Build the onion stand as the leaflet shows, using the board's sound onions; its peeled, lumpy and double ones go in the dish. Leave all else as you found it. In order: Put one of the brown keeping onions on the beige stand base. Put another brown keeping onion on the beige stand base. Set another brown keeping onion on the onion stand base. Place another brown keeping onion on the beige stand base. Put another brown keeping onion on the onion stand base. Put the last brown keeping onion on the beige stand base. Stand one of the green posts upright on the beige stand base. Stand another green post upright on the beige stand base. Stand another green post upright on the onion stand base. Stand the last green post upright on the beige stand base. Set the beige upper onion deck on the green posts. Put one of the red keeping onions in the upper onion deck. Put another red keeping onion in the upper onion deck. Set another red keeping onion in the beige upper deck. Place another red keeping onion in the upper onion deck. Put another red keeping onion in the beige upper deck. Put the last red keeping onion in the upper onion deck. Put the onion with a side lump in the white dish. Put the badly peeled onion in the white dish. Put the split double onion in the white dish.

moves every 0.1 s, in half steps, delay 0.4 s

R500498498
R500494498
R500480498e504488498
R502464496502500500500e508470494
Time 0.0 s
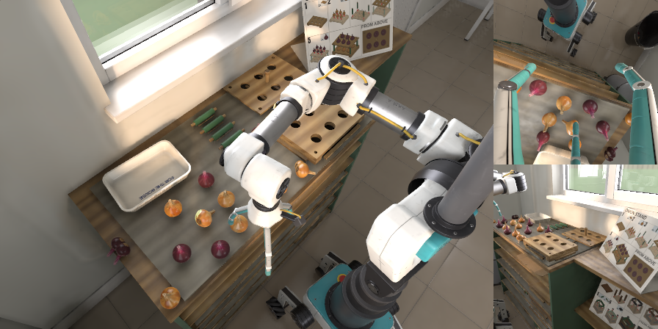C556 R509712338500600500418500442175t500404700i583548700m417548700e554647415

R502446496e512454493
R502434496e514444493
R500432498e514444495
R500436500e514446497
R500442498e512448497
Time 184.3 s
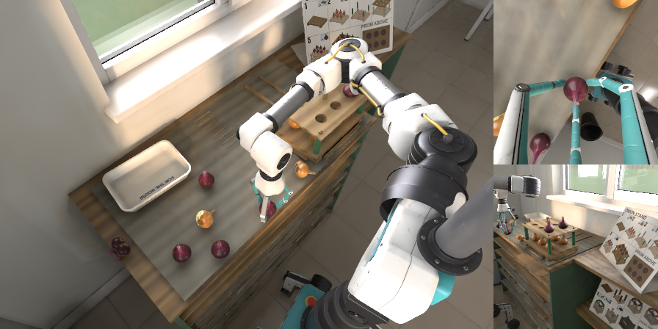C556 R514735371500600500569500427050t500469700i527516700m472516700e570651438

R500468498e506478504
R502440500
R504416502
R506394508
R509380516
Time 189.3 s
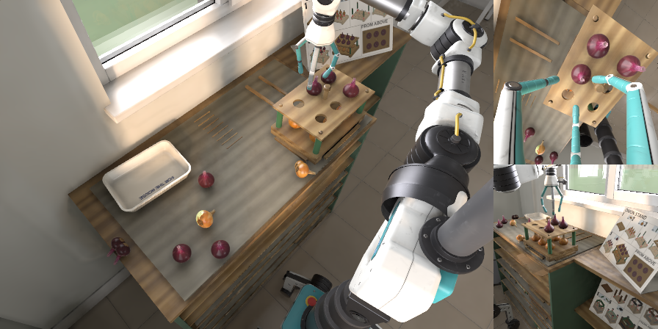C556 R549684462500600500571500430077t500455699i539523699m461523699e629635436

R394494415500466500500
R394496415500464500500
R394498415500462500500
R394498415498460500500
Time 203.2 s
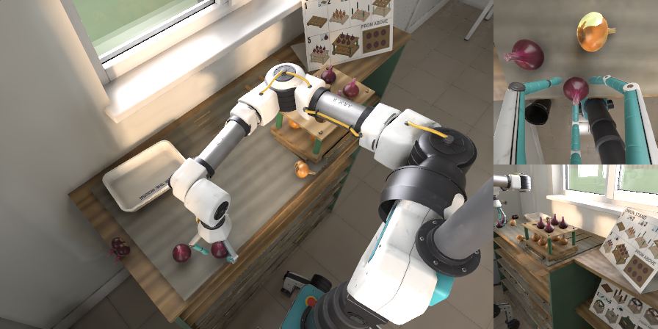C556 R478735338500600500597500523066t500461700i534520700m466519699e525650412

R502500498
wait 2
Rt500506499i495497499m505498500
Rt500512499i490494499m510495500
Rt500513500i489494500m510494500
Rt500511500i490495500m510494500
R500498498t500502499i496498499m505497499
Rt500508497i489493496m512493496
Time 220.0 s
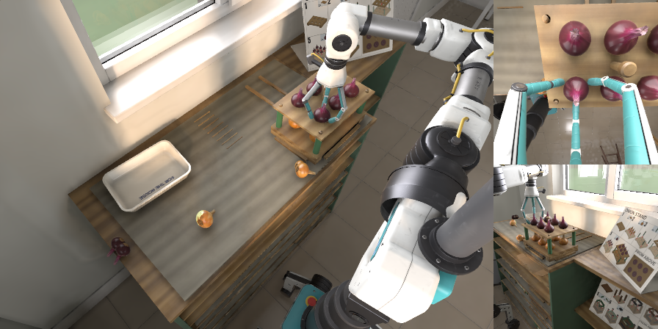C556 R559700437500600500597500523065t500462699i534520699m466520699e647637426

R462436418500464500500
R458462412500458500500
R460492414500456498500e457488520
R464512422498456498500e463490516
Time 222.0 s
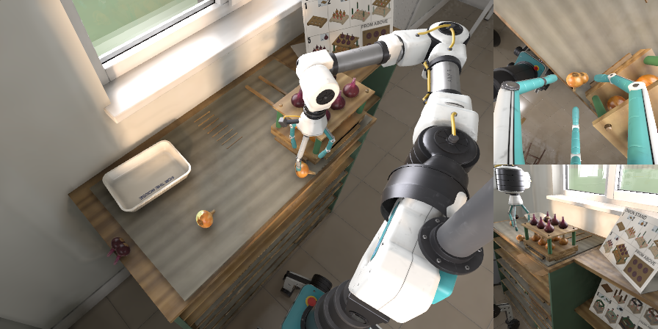C556 R544717406501600500545500589087t500450699i543525699m457525699e626639436

R502540498t500505500i496497500m504498500
R502558498t500504500i496497500m505497500
R502568498t500509499i489493499m511493499
R500568500t500501500i499500500m501500500
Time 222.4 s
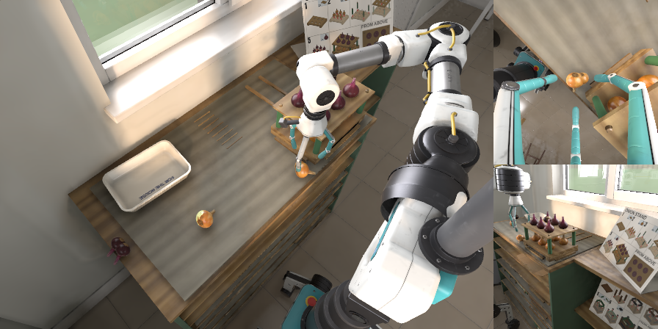C556 R544718406500600500545500589085t500451699i542525699m458524699e627639436

R500554498m497502500
R500538498t500495501
hold
R500506496
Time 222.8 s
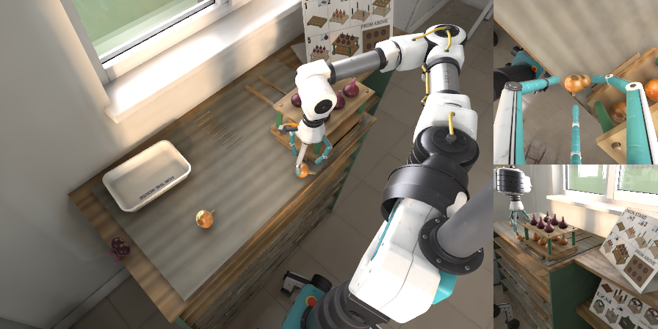C556 R544728406501600500545500589065t500460699i534519699m467519699e625642437

hold
hold
hold
Rt500506500i495497500m505497500
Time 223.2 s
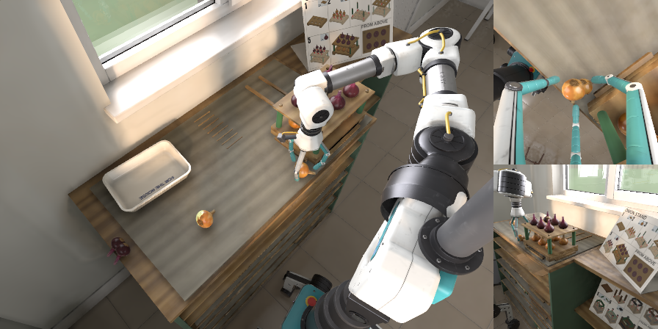C556 R544735406500600500545500589076t500455700i538522699m462522699e625643437

Rt500511500i491494500m509494500
Rt500512500i490494500m510494500
Rt500512500i490494500m510494500
Rt500512500i502501500m510494500
Rt500501500i499500500m501500500
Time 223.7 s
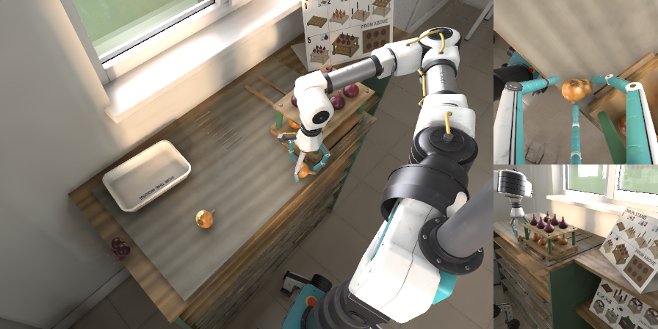C556 R544735406500600500545500589070t500459700i536521699m464521699e625643437

Rt500505498i491495498m507495498
Rt500510496i483490496m515489495
Rt500515495i480489494m520486493
Ri483491495
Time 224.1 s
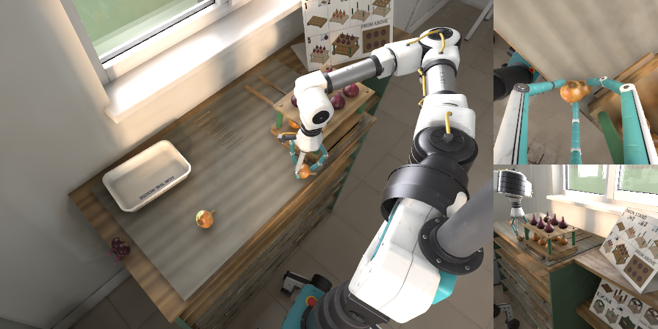C556 R544735406500600500545500589051t500471700i530517700m473517700e625643437

R500492498i483492496
R500480498i490503499m518485495
R492460498t500511498i491506499m518484494
R474436497i494507500m517482494e488484505
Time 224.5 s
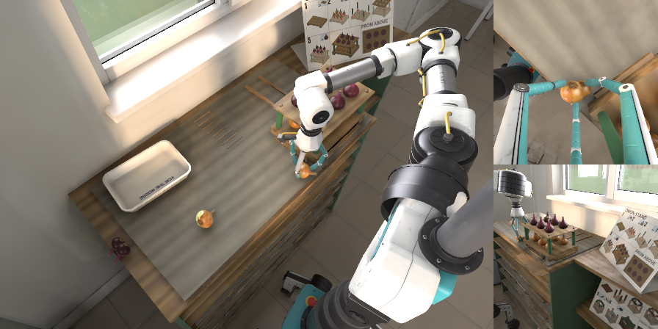C556 R544735406500600500545500589044t500472698i524511698m473517699e625643437

R448424499500502500500e459480514
R416424502500504500500
R394440503500506500500m519482493
R380456504500508500500
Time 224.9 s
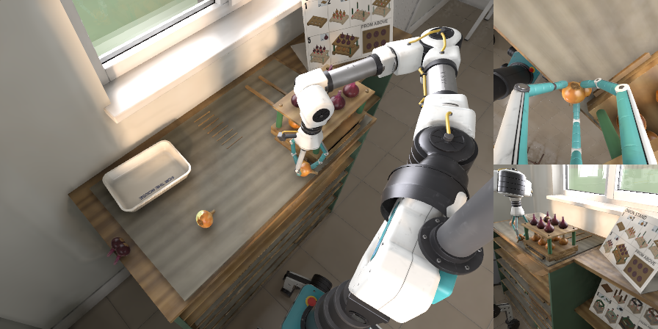C556 R544731406500600500545500589040t500475698i518509697m471518700e624642437

R374472504500510500500t499510498m519481493
R370480504502512500500e379494510
R370488504502512500500t499510498i497503500e380496502
R370492504502514502500e382496494
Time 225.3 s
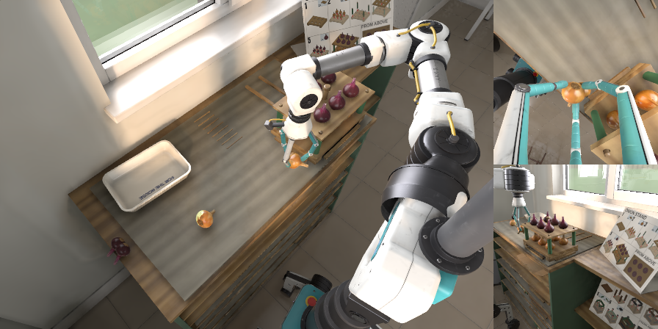C556 R529719407500600500547500588040t500475698i517511697m470517700e608639441

R370496504500514502500
R370498504502516502500t499511497i498503500
R370498504502516502500
R370498504502516502500
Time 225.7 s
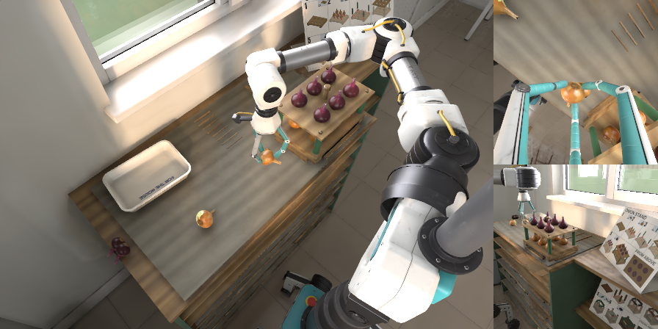C556 R507716408501600500553500585041t500474698i516512697m470516700e585639442

R370498504502514502500
R370498504502514502500
R372498504502514502500
R372500506502514502500
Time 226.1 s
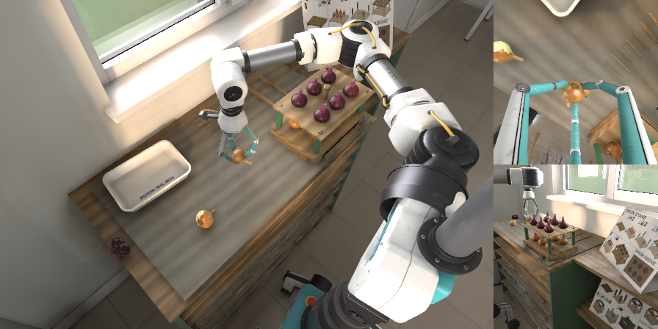C556 R484716409501600500561500579041t500474698i516513698m470516700e564639438

R372506506502512502500t499511497i498501499
R372516504502510502500
R376530504
R384544504502506504500
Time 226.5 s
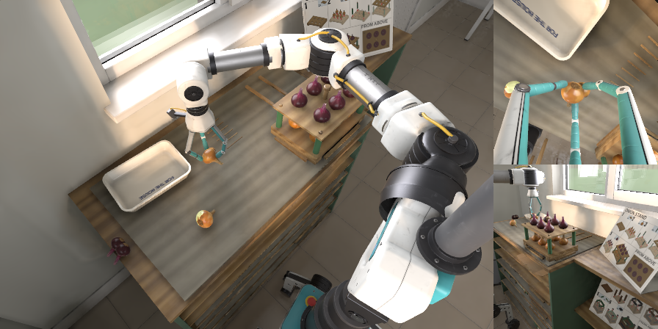C556 R458717411501600500568500573041t500474698i517513698m470516700e544640429

R408556504
R442564501t499511497i499500500
R472560501
R492546502
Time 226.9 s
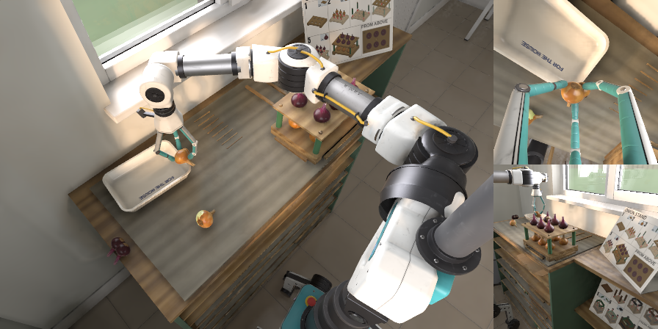C556 R436721411501600499572500570042t500474698i517513697m470516700e524643413

R500526500t499511497m521483492
R502510498
hold
hold
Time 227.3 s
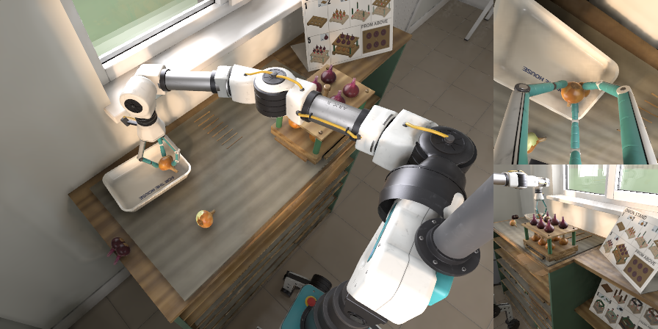C556 R428731412500600499573500569042t500474698i517513697m470516700e517648403

hold
R502504500t499506499i498501500m511491497
R502508500t500501500i499500500m500500501
R502508500t500499500i501501500m499500500
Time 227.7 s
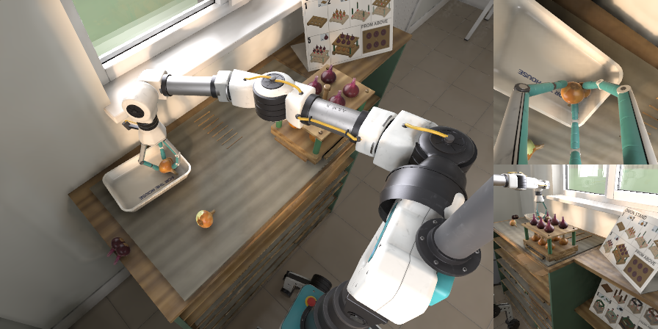C556 R428733412500600500573500569042t500474698i518512697m470515699e517649403

Rt500498500i502501500m500501500
Rt500498500i502502500m500501500
R504498498t500498500i503502500m499501500
R504486496t500490500i512507501m494504500
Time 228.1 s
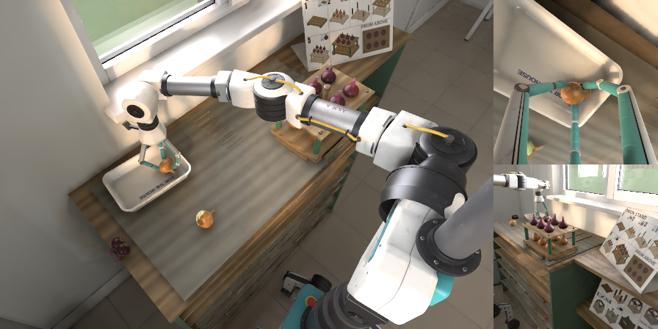C556 R428734412499600500573500569044t500473698i519512698m468516700e517649402

R506472492t500482501i517509502m489507500
R515448475t500486501m492506500
R530432455t500494501i508504501m497503500
R547420436500498500500i503501500m502500500
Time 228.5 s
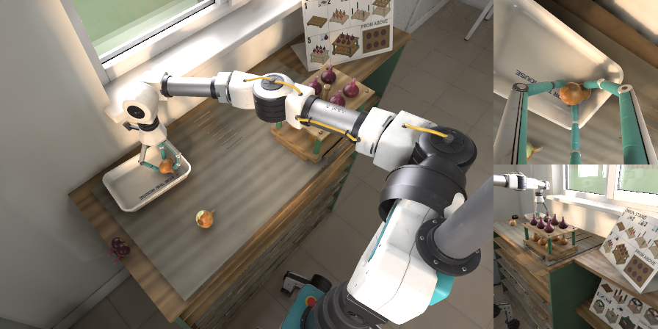C556 R428735412500600500573500569050t500469698i522514698m467518700e517649403

R558416423500496498500m503499500
R562416415500492498500i501500500
R564418411498490498500
R564418409498488498500e529458527
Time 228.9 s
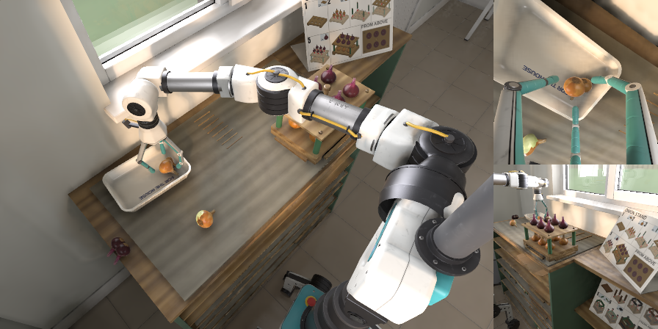C556 R431726408499600500573500569079t500454700i538523700m458524700e522644410

R566420409498488498500e523460521
R566420409498488498500e517460515
R566424409498488498500e515462511
R564424409498488498500e512466507
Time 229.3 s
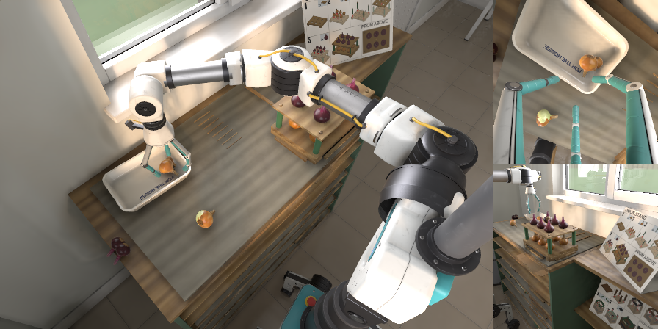C556 R441712394499600501569500572078t500454700i539523700m461523700e529637417

R564424409500488498500e508466502
R560428413e500468496
R556434423500494498500e498468494
R543448440
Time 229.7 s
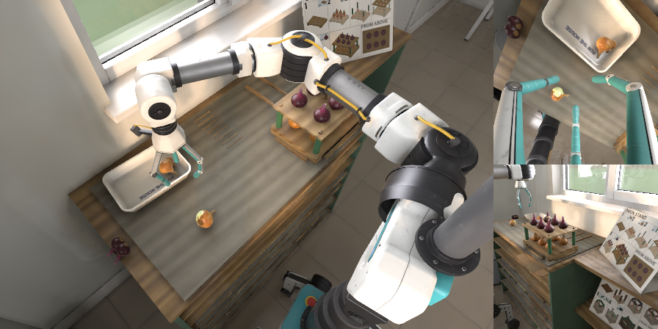C556 R454697377499600500563500578078t500454700i539523700m461523700e533629420

R530466459
R515484479
hold
hold
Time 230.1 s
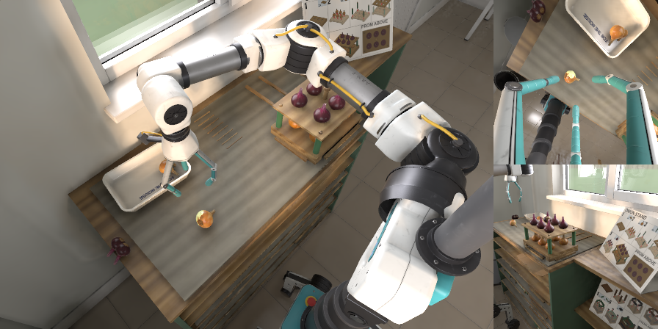C556 R463686365499600501560500580078t500454700i539523700m461523700e533624419

hold
R500498496e502502502
R500506496e500514502
R500518496e498530506
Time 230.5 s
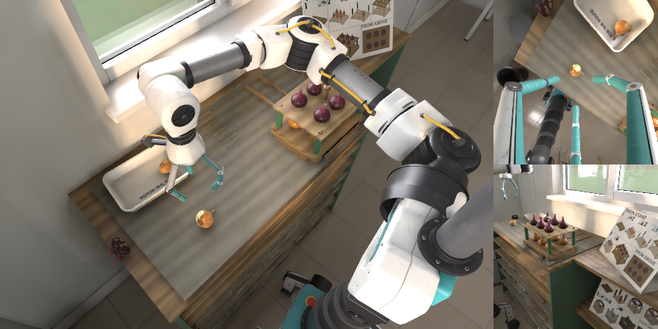C556 R466684361500600500560500580078t500454700i539523700m461523700e532623419

R500534498e496550508
R500550498e492570508
R498562498e492578510
R500562498e492576510
R500558498500500498500e492568510
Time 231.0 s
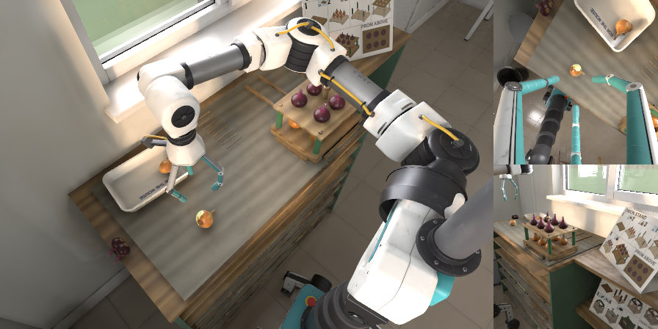C556 R466686361500600500560500580078t500454700i539523700m461523700e532627419

R500552498e492564510
R500548496e492560510
R500544496e491558512
R500548496e491562512
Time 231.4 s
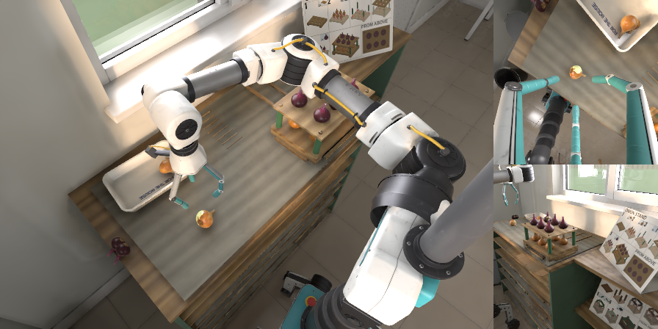C556 R466696361500600500560500580078t500454700i539523700m461523700e530639421

R500548498500500500500e491560514
R500550498e489564513
R502546498e489564513
R502544496e487562513
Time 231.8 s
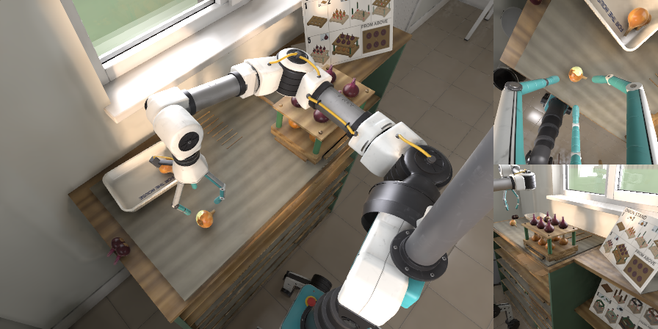C556 R466705361501600500560500580078t500454700i539523700m461523700e528650422

R500544496e485564513
R502542496e483564513
R502532496e483558513
R502514496502500502500e490538510
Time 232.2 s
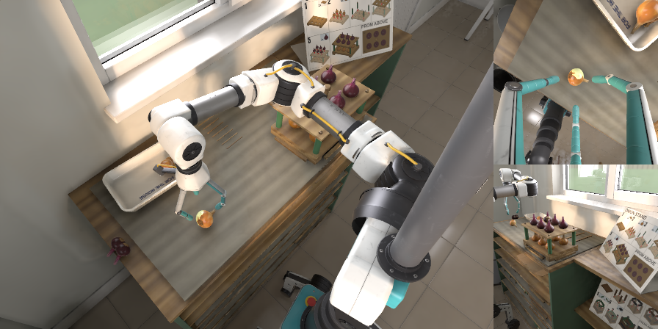C556 R466714361501600499560500580078t500454700i539523700m461523700e526660424

hold
hold
hold
hold
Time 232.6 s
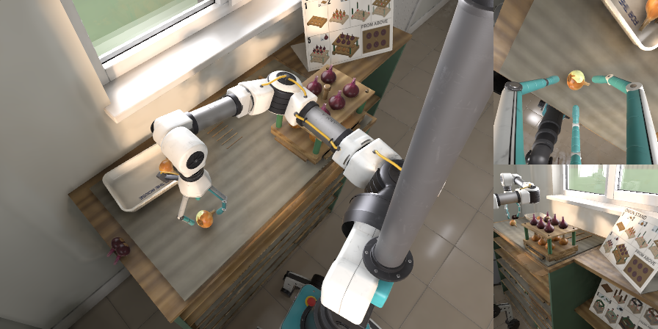C556 R466721361501600499560500580078t500454700i539523700m461523700e523670426

hold
R500512498t500501500i499499500m501499500e506496504
R498528498t500505500i496497500m504497500e510490506
R496552500500500498500e510504508
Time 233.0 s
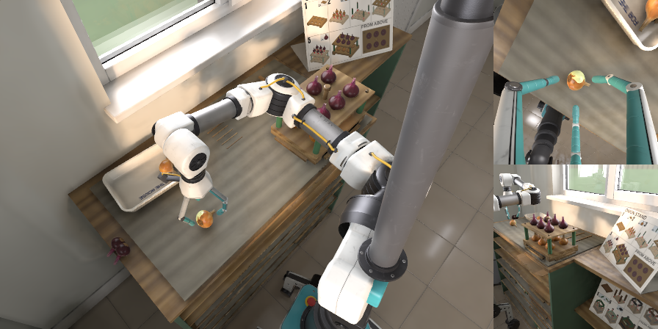C556 R466721361499600500560500580078t500454700i539523700m461523700e523670426

R496566500t500501500i499499500m502499500
R498564500t500506499i493496499m508496499
R500546498t500502500i499500500m502499500
R500524496t500506499i493496499m506497499
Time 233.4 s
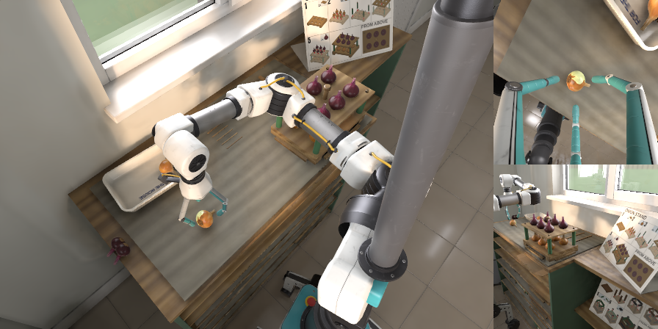C556 R466724361500600500560500580072t500457700i537521700m463521700e523669426

Rt500498500i502501500m498502500
R500502496
hold
hold
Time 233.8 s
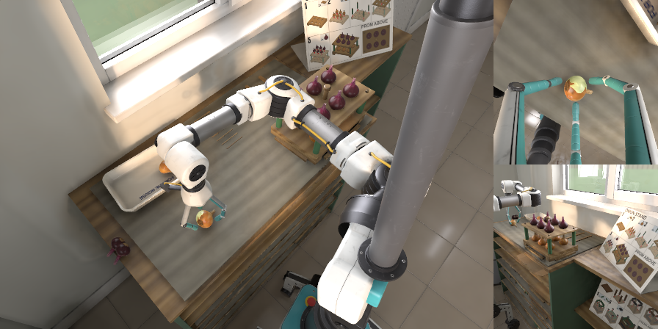C556 R465734362501600500560499580062t500462699i533519699m468518699e524673427

Rt500502500i498499500m502498500
Rt500508500i493496500m507495500
Rt500511500i490495500m510494500
Rt500511500i490495500m510494500
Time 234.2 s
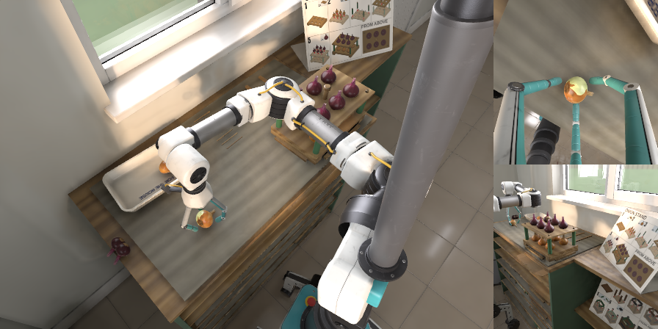C556 R465735361500600500560500580065t500460699i534519699m467520699e524674427

Rt500511500i491495500m509495500
Rt500502499i495497499m505497498
Rt500507497i488493496m512493496
Rt500512495i481489493m519489493
R500496498t500513496i482490494m518490494
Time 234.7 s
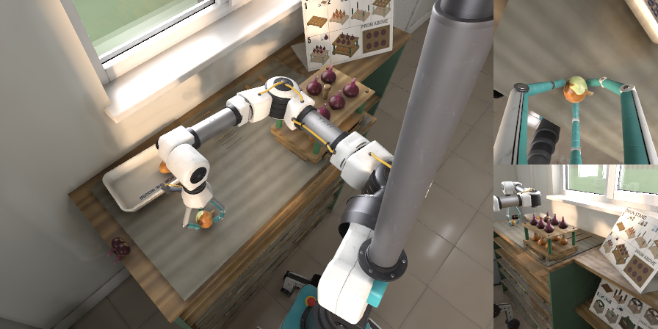C556 R465735361500600500560500580047t500471699i526515700m474515700e524674427

R500486498
R498470500500498500500
R488446507500494500500
R475426519500488500500
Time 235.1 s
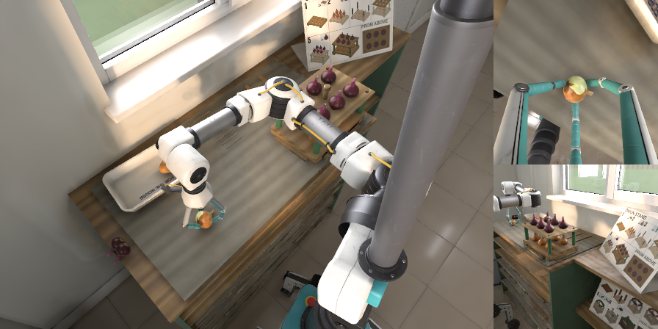C556 R465735361501600500560500580044t500471698i524514699m476514699e524674427

R456424536500476500500
R446436545500466500500e496458492
R442454549500458500500e498454492
R444468547500456500500e498462492
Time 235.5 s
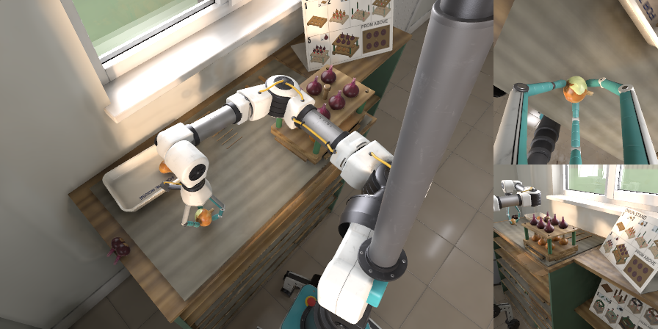C556 R464729362500600500558500581044t500471698i524514699m476514699e523670426

R448480544500454502500
R450486542500454502500
R454492538502454502500
R456492536502454500500
